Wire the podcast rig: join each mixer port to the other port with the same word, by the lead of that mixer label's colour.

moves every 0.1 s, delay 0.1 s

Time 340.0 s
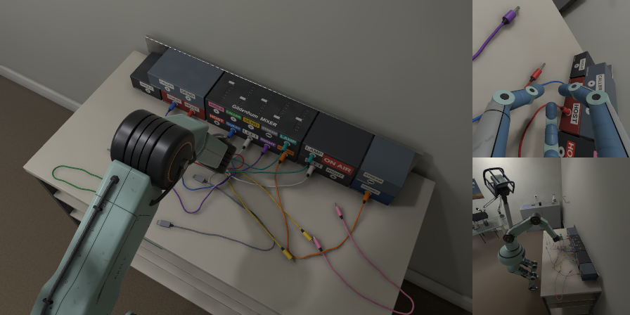C559 R455745419444556561544459580025t500480647i518511647m483510647e468639338

R492512500499491500500
R496510500
R499506500500499500500
R500502500
hold
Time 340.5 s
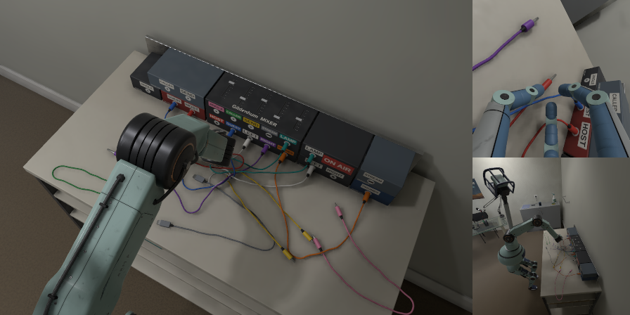C559 R451751418436557551532459585025t500480647i518511647m483510647e468645341

hold
R496502504500501500500
R492506507500502500500
R488510511500504500500
R486513512500505500500
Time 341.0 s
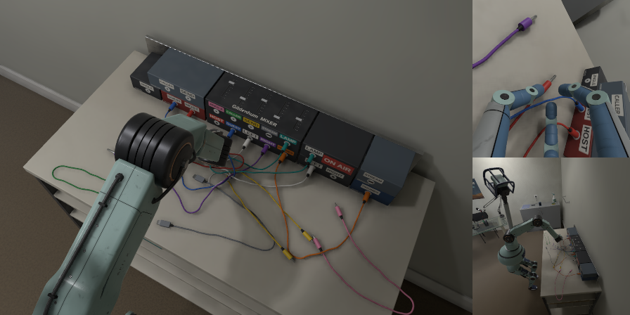C559 R448752420437557553534459585025t500480647i518511647m483510647e467646342

R489515509
R494514505500502500500
R497511503
R499506502t500505500i495497500m504498500
R500505500i491495500
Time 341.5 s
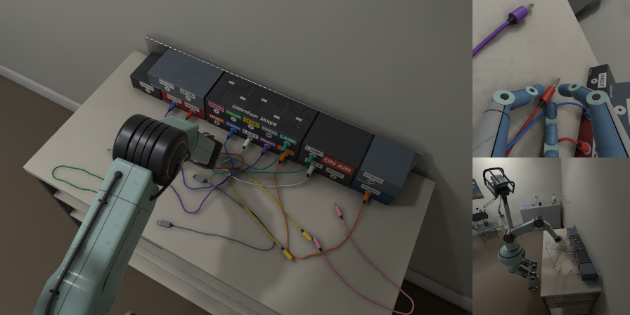C559 R444759424440557556538459583024t500480647i518511647m483510646e464651345

R500506500t500505500i495497500m503497501
Rt500504500i495497499m503497500
Rt500501500i497498498m501497499
Rt500504499i493496497m504494497
Rm504494497
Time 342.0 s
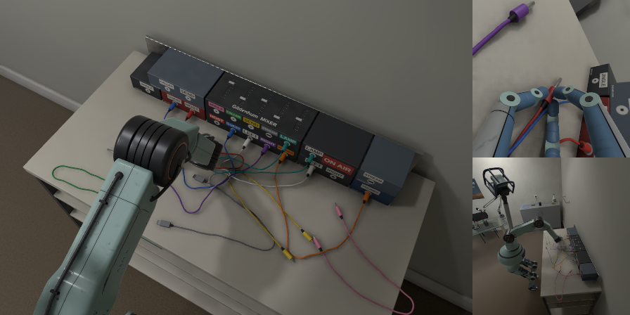C559 R444760424440557556538459583010t500487646i510506646m489510646e464652345

R500501500
R500499500
R500495499
R501490498
R503486497i500500501m503495498
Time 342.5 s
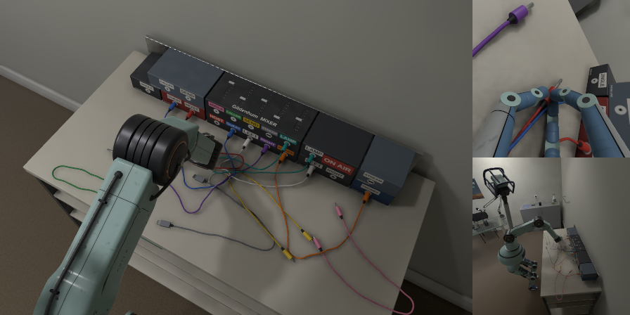C559 R444758424440557556538459583007t500487647i506503644m489509646e464651345

R504484496
R504486496i499500500
R504490497m504495498
R502495498
hold
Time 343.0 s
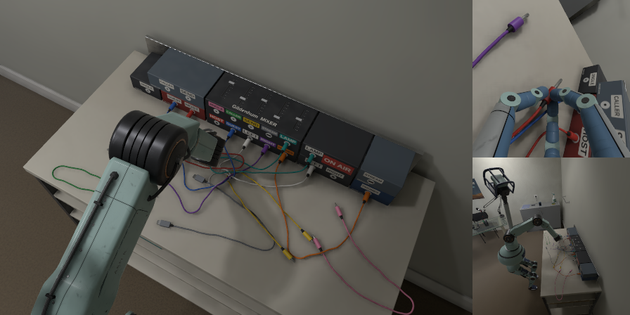C559 R446752422440557556538459583007t500487647i506503645m488509646e465645342

hold
hold
R501499499500502500500t500505498i498499499m506494497
R502498498500506500500t500506497i497498498
R503496496500511500500
R504495494500516499500
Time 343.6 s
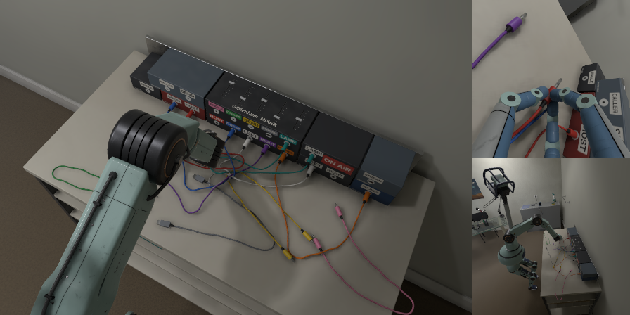C559 R447751422442557558541459581006t500487647i505503645m489509647e465643342

R505494493500518499500m506493496
R505495492499519500500i498499499
R506495492499519500500
R507495493500519499500
R508497495500520499500
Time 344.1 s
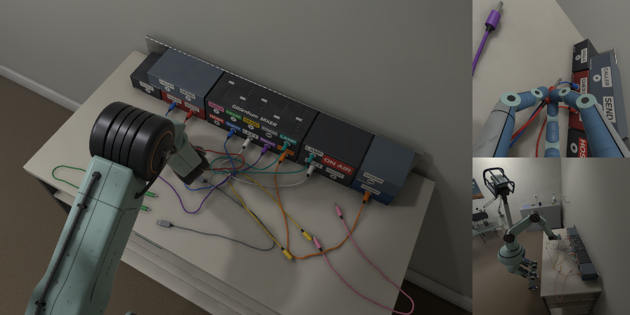C559 R450748418464558573565460564006t500487646i505503644m489509647e460634338

R510499496500520500500
R513500496500520500500
R514501497500519500500
R513501498500519500500
R513501498500520499500t500507497i497499498m508492495
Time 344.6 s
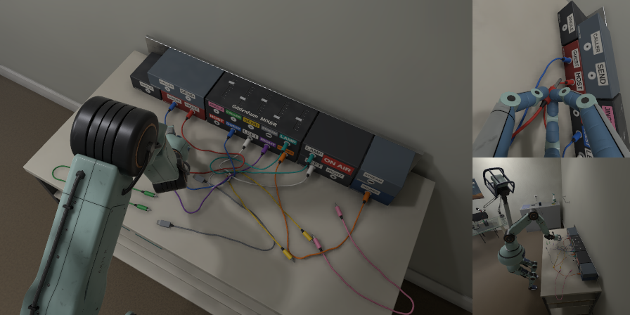C559 R457748416492558581584459537006t500487646i505503644m489509647e455630338

R513501498500520499500i496498498
R514502498500520500500t500508496i495498497m509491494
R517505501500520500500
R521508504499519500500t500507496i497499498m508492495
R524511510499517500500t500508496
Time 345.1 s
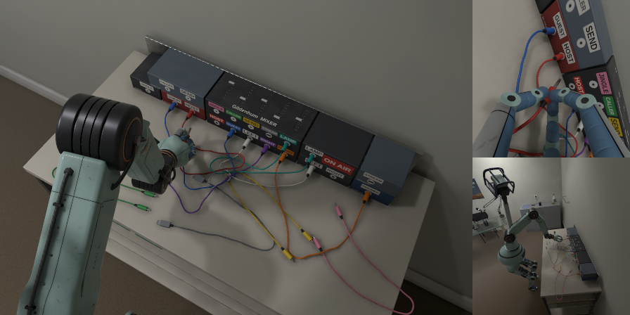C559 R466749416522558579591459504005t500487646i504502644m489509646e449631340

R526513515500514499500m509491494
R523512517500509499500
R518510517500504500500
R511506513
R505503508t500505498i499500500m506493496
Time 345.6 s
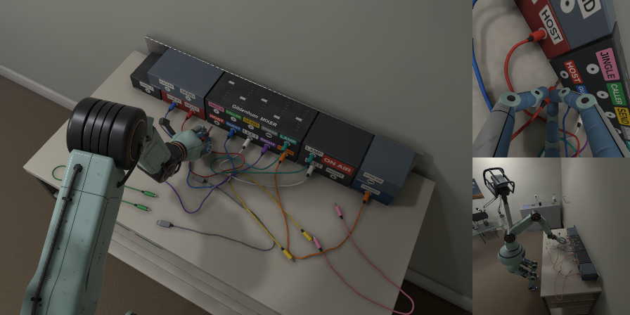C559 R478755423538558572590459485005t500487646i504502644m489509646e450639345

R502501504
hold
Ri499500500m505492496
hold
R500499500
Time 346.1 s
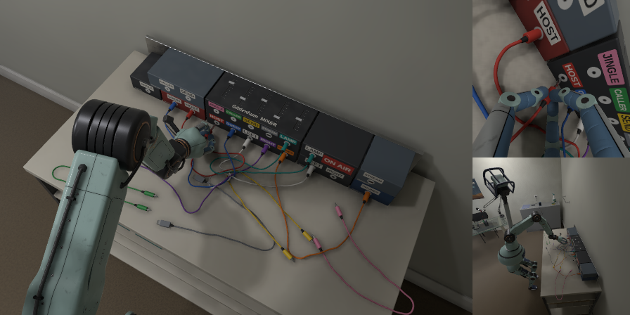C559 R479756426538558572590459485005t500487647i505503644m489509646e450641346

R501499501
R503499502
R504499504
R504499505501501499500
R503501506502501499500
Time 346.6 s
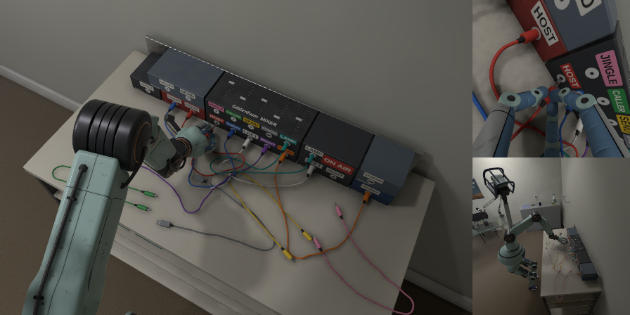C559 R480755427538558572590459485005t500487647i505503644m489509646e451641345

R502503506503501499500
R502503504503500499500
R500503502
R500502501t500507497i500499500m506493496
Rt500508496i499499499m507492495
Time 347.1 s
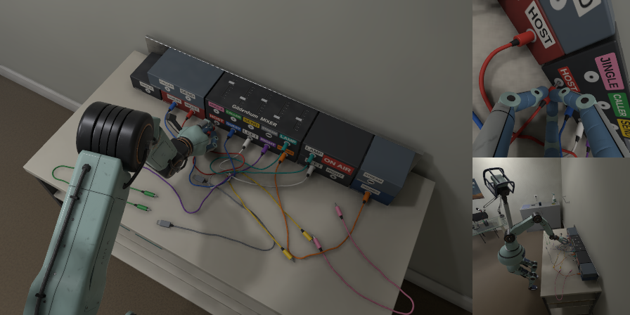C559 R481756429540555574589458483006t500487647i505503644m489508646e451644347

Ri498498498m508491495
Rt500509496i497498498m509491495
R500502501500501499500t500506497i498498499m506493496
R500503500502501498500t500502499i499499500m502498499
R500505500505500497500t500499500i501501500m499500500
R500506499506500497500t500497500i503502500m497501500
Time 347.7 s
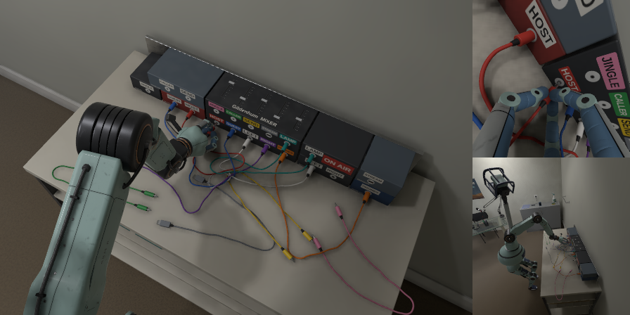C559 R481756429541553574589457481006t500487647i505503644m489509646e451645347

R500507499506500497500t500497500i503502500m497501500
hold
Rt500499500
Rm501499500
R500502500500500500500t500505500i503502502m503496500
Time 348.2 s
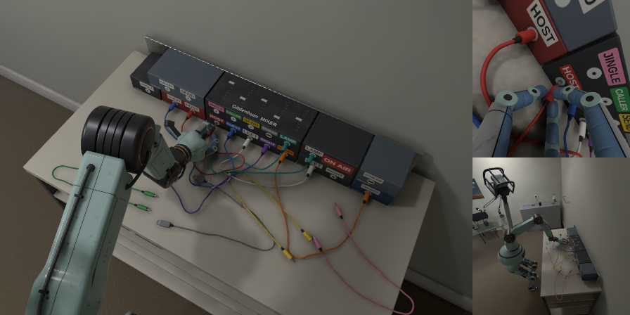C559 R481758429543545578587456478014t500483647i510505645m486510646e451649349

hold
R500501500t500505500m503496500
Rt500502499i497499499m502497499
Rt500505497i492495496m507495496
Rt500508495i487493493m511493493
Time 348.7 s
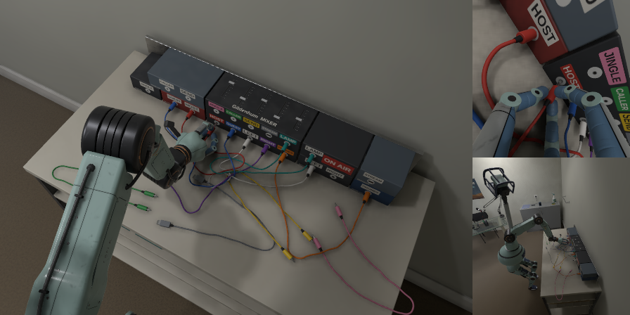C559 R481758428543545578587456478012t500486647i512507646m488509647e451649349

Rt500506497i492495496m507495496
Rt500506497i491495495m508495495
Rt500507496i490494494m509494494
Rt500508496i488494493m510493494
hold
